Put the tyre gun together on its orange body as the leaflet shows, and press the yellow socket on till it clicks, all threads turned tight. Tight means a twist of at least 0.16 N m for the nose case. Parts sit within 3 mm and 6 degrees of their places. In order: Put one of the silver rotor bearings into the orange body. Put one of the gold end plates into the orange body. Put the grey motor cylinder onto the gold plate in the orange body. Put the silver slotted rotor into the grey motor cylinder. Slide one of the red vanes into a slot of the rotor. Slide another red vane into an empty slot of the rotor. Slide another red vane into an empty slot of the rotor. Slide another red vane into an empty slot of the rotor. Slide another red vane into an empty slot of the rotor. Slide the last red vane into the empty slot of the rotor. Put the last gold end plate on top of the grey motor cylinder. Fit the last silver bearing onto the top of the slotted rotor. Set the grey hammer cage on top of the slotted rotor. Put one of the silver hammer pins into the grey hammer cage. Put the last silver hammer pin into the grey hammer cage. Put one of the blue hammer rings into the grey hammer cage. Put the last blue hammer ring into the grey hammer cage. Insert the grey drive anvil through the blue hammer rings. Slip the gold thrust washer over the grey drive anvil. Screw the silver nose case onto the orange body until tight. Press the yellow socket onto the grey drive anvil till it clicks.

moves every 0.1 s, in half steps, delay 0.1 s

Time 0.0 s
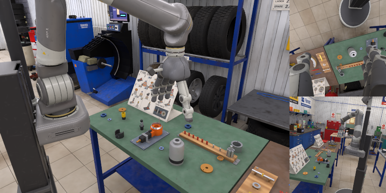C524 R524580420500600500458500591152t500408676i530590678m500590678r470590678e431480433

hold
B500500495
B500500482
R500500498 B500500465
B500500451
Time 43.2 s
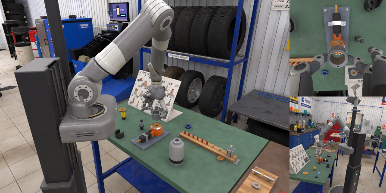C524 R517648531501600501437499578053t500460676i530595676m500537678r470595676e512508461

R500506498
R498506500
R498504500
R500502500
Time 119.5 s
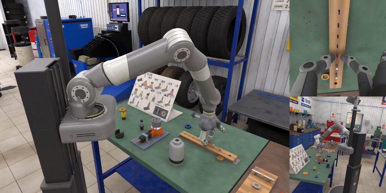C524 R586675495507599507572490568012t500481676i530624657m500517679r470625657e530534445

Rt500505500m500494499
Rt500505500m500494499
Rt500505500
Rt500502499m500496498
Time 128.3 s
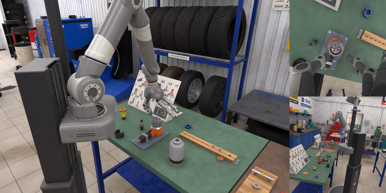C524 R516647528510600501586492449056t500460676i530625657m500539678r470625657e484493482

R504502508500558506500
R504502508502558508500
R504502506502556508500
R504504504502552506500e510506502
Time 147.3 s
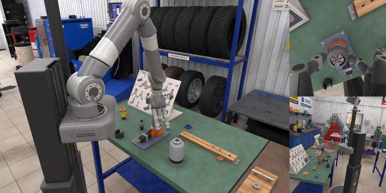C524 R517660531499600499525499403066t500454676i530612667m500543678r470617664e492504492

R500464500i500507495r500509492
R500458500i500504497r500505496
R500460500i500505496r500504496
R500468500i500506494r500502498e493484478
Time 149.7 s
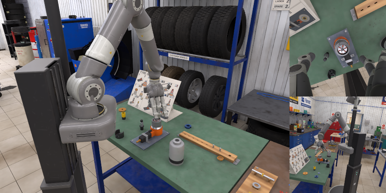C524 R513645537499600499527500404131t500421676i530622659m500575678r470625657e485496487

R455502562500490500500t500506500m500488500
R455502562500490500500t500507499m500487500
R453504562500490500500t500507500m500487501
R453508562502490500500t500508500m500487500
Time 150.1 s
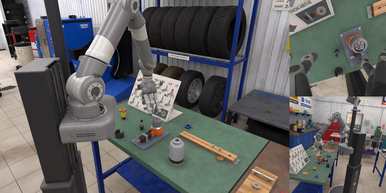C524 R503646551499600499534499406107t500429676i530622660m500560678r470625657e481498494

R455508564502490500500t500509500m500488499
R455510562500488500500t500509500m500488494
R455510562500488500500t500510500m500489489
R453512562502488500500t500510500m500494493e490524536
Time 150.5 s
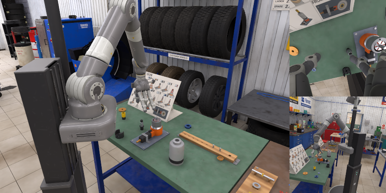C524 R492648565499600499542499409082t500438676i530622660m500543674r470625657e477502503

R455512562502488500500t500510500m500498495e490526534
R455514562502490500500t500510499e486528537
R455516560502490500500t500511492e484530539
R455516560502488500500m500499499e482532539
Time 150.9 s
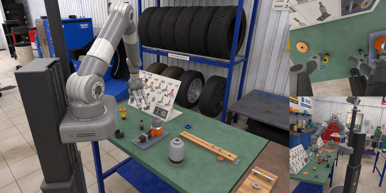C524 R482651579499600499550499413066t500450675i530622660m500539667r470625657e474509512

R455518560502488500500t500503501i500501499m500494498r500497502e482536539
R455520562502488498500t500499500i500503497m500500499r500499500e482540539
R455522560502488498500t500503495m500501500r500501499e480542539
R457524558502490500500t500506496i500502498m500496499r500499501
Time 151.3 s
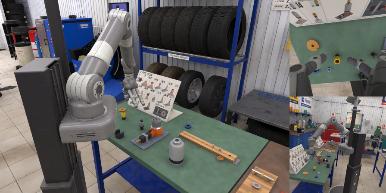C524 R472655593500600499558499418058t500456672i530621660m500537666r470623658e471517521

R457528558502490500500t500501497i500505496m500502501r500501499
R459532556502490500500t500499498
R459536556502490500500i500503497
R462542552502490500500t500500498
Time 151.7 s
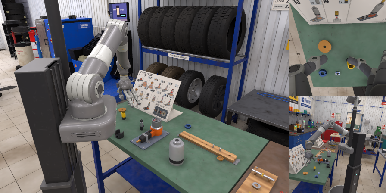C524 R463662606500600499564500423056t500459666i530625657m500538667r470624657e466528529

R466548546502490500500
R474550533502492500500
R483548521502494500500
R493536512
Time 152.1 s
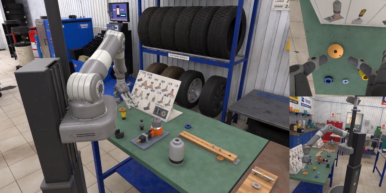C524 R456673615500600499569499428056t500459665i530624657m500539667r470624657e461542537

R498522504502498500500
R500508500
hold
hold
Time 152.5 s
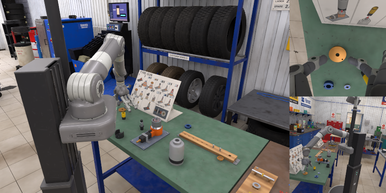C524 R455677616500600500570500429056t500459665i530624657m500539667r470624657e460547539

hold
R500510498
R500520498
R498522498
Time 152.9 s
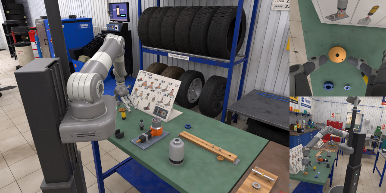C524 R455679616500600500570500429056t500459665i530624657m500539667r470624656e460547539

R500520498
R500516498
R500512500
R500510500
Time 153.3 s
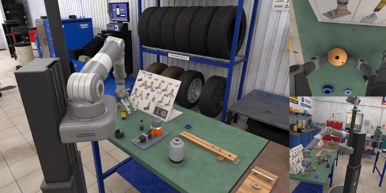C524 R455683616500600500570500429056t500459665i530624657m500539667r470624656e460551540

R500508500
hold
Rt500499500
Rt500501498m500496494
R502502498t500504495m500498498
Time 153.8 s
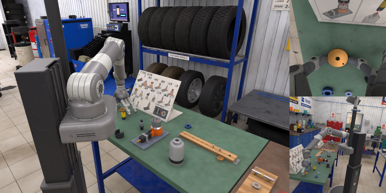C524 R455684616500600500570501429056t500460664i530624657m500539667r470624656e460552540

Rt500505498i500497502m500492498r500499502
Rt500503500i500494505m500496501r500498503
Rt500502501i500494505m500496500r500495505
Rt500502500m500496499
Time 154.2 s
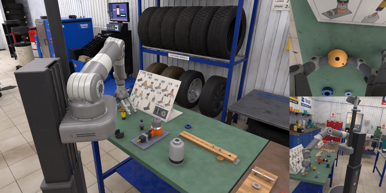C524 R455684616500600500570500429050t500462662i530620660m500535664r470624658e460552540

Ri500496503m500496498
R500500500t500503499
Rm500496498
R500500500t500503498i500499501
hold
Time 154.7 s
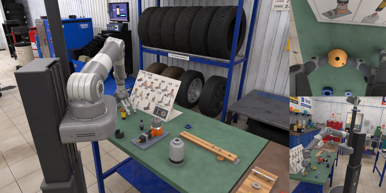C524 R455684616500600500570500429047t500463661i530616664m500534663r470620661e460552540

R500500500i500499501r500499501
R500498498m500497498
Ri500499501
R500498500t500503499i500498501m500496498r500499501
Rt500504499i500497502m500495498r500498502
R500496500t500505498i500495503m500494497r500497502
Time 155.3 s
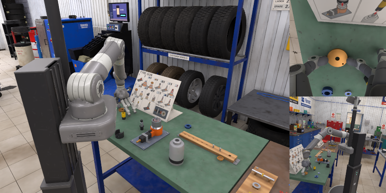C524 R455684616500600500570500429048t500463661i530613666m500534662r470619662e460551540

Ri500494504m500493497r500497503
Rt500506498i500493504m500492497r500496503
Ri500493504m500491496r500494504
Rt500507497i500494503m500490496r500496503
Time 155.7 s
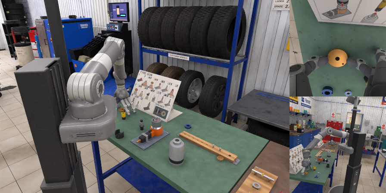C524 R455684616500600500570500429048t500463661i530606670m500534662r470614666e460551540

R500496500i500497502m500489496r500501499
Rt500508497
Rm500488495
R500496500t500509497m500487495
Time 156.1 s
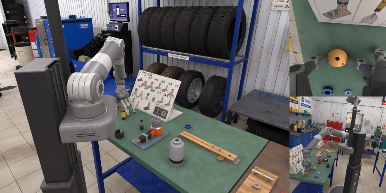C524 R455683616500600500570500429048t500463661i530603672m500534662r470608670e460551540

R500494498t500510496i500499501m500486494
R500490498
R500486500t500511496i500497501m500484494r500503498
R500482500
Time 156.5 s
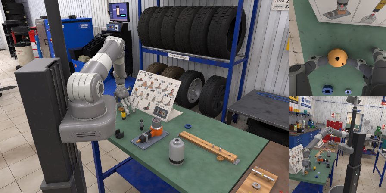C524 R455682616500600500570500429048t500463661i530603673m500534662r470608671e460550540

R500480500t500512495i500497501m500483493r500502498
R500482498i500497502m500482492r500501499
R500490498
Ri500496502m500481492r500503498
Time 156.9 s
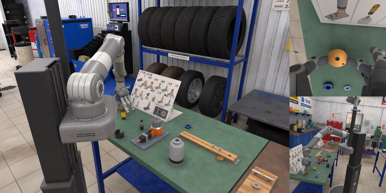C524 R455678616500600500570500429048t500463661i530598675m500534662r470605672e460547539

hold
hold
R502482494500492500500
R509464486500484500500
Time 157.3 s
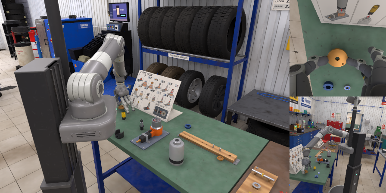C524 R455678616500600500571500429048t500463661i530595676m500534662r470605672e460547539

R523450469500472500500e533448475
R536446450500458500500
R549446434500448500500
R556452420498440502500
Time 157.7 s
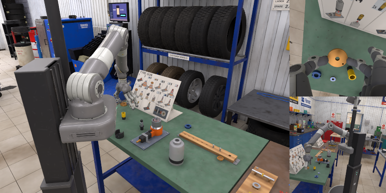C524 R462667608500600501587500450048t500463661i530595676m500534662r470606672e466536533

R560458417498436502500
R562464415500432500500
R562468415498430500500
R562472413498428502500
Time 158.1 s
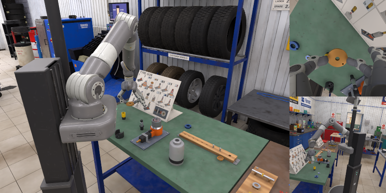C524 R475659589500600501600500500048t500463661i530595676m500534662r470606672e478521520

R564474413498428502500e563468429
R564476413498428500500e559472427
R564478413498428500500e551474426
R564480413498428502500
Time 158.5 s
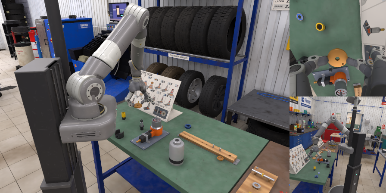C524 R489653569500600501584500554048t500463661i530595676m500534662r470606672e491512504

R564484413498430502500
R564486413498432502500
R564488413498436500500
R562490413498440500500
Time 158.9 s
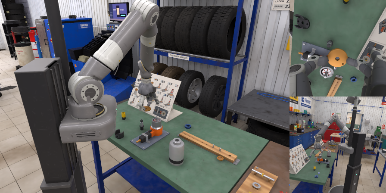C524 R503649550499600500544500590048t500463661i530595676m500534662r470606672e501507486

R556494422498450500500
R547500436498462500500
R530506457498476500500
R517508475498486500500
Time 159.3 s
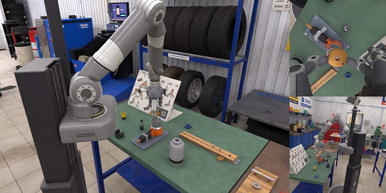C524 R515649534499600499510501600048t500463661i530595676m500534662r470606672e506505471

R509504488
hold
R500500500
hold
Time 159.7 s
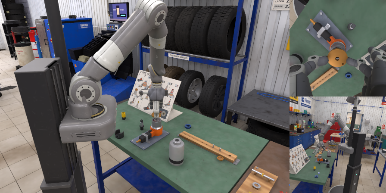C524 R516650531499600499505501600048t500463661i530595676m500534662r470606672e507505469

hold
R502500500502498500500
R502504498
R500512498502498502500
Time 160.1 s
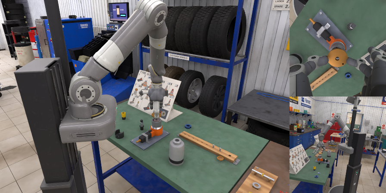C524 R517650531499600499505501600048t500463661i530595676m500534662r470606672e507505469

R500516500
R500518500
R498518500
R500514500
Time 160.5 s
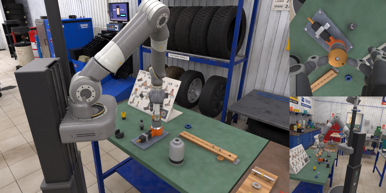C524 R517654531498600500504500600048t500463661i530595676m500534662r470606672e509508470

R500512500e508510500
R500508500
R500504498
hold
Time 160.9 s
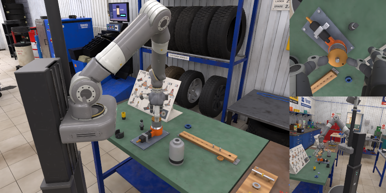C524 R517657531498600500504500600048t500463661i530595676m500534662r470606672e511510471

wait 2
R500500500
R500502500t500509496m500486494r500501499
R500502500t500503499m500495498r500501500
Rt500499501m500501501r500501500
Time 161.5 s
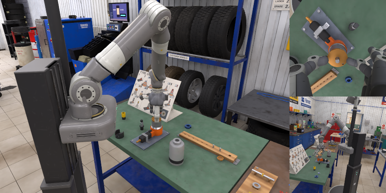C524 R517658531498600500504500600048t500463661i530595676m500534662r470605672e511510471

Rt500498504m500502504
Rt500496506m500504506
Rt500497504i500511494r500507495
Ri500516492m500502502
